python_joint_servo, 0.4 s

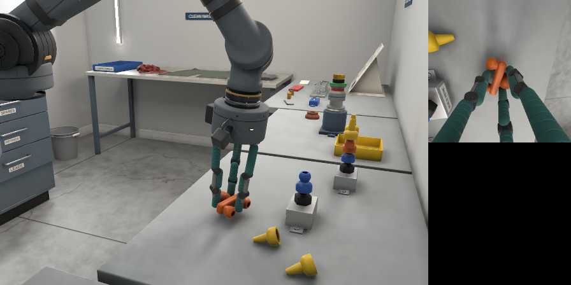R joints 42 24 45 101 -4 46 -125, 352 -422 36, 4 12 -99, -66 75 6, 37. Torso joints 810. Camera -302 -646 369, 89 35 -30, 37 -93 1
arm.servo_j([0.725, 0.417, 0.793, 1.760, -0.065, 0.796, -2.177])
arm.gripper.move(0.037)
torso.move(0.810)

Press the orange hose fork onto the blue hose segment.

arm.servo_j([0.667, 0.465, 0.585, 1.908, 0.005, 0.636, -2.197])
arm.gripper.move(0.001)
